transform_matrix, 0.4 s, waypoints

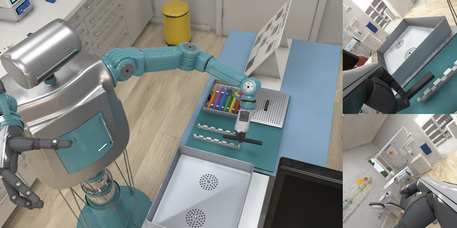R 510 -152 705, 83 55 -10, 54 -84 -11, 96, tips 15 -12 123, 21 106 124, 4 106 125. L 394 526 83, 7 5 -100, -51 86 0, 1, tips 15 -36 124, 16 -59 125, 7 -45 62. Base. Camera 947 -158 1233, -55 36 -75, 63 77 -9
right matrix: 0.146 0.538 0.830 0.510 -0.032 -0.836 0.548 -0.152 0.989 -0.107 -0.105 0.705; gripper: 0.096; thumb: 0.015 -0.012 0.123; index: 0.021 0.106 0.124; middle: 0.004 0.106 0.125
left matrix: -0.858 -0.507 0.074 0.394 -0.505 0.862 0.048 0.526 -0.088 0.004 -0.996 0.083; gripper: 0.001; thumb: 0.015 -0.036 0.124; index: 0.016 -0.059 0.125; middle: 0.007 -0.045 0.062
base: 0.000 0.000 0.000

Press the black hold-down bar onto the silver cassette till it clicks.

right matrix: 0.146 0.538 0.830 0.509 -0.032 -0.836 0.547 -0.152 0.989 -0.106 -0.104 0.706
left matrix: -0.838 -0.511 0.190 0.356 -0.483 0.858 0.176 0.547 -0.253 0.055 -0.966 0.101; gripper: 0.000; thumb: 0.018 -0.063 0.112; index: 0.021 -0.034 0.112
base: 0.000 0.000 -0.001
